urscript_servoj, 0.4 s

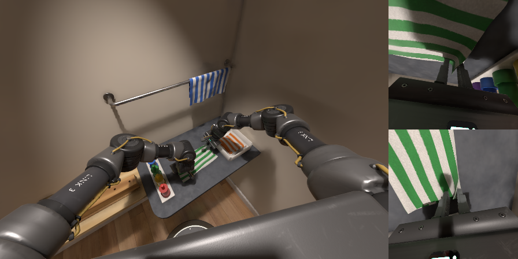R joints 70 24 -111 65 -38 -2 16, 605 -200 26, 18 25 -95, 87 41 27, 18. L joints 65 -11 -117 68 -70 -44 17, 506 11 26, 47 19 -86, -37 93 1, 20. Torso joints 879. Base. Head -11 49. Camera 127 -16 772, 65 -13 -75, -20 -98 0
servoj([1.2169, 0.4270, -1.9391, 1.1432, -0.6633, -0.0263, 0.2744]) # right
rq_move(214) # right
servoj([1.1338, -0.1865, -2.0357, 1.1842, -1.2224, -0.7731, 0.2917]) # left
rq_move(209) # left
set_torso([0.879])
set_base([0.000, 0.000, 0.0000])
set_head([-0.1993, 0.8512])

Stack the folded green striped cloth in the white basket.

servoj([1.3043, 0.4643, -1.9277, 1.2518, -0.7300, -0.0365, 0.3339]) # right
rq_move(195) # right
servoj([1.2383, -0.1558, -1.9735, 1.3674, -1.3674, -0.7460, 0.4425]) # left
rq_move(190) # left
set_base([0.000, 0.000, 0.0004])
